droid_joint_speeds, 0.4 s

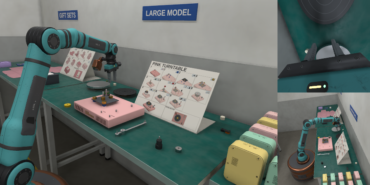R joints -64 19 84 0 71 -85, 418 722 81, 5 9 -100, -51 -85 -10, 50. Base. Camera 579 -756 460, 2 95 -30, 100 -1 3

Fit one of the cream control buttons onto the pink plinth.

[-0.17, 0.44, -0.61, -0.30, 0.25, -0.67, 0.55, 0.000, 0.000, 0.000]
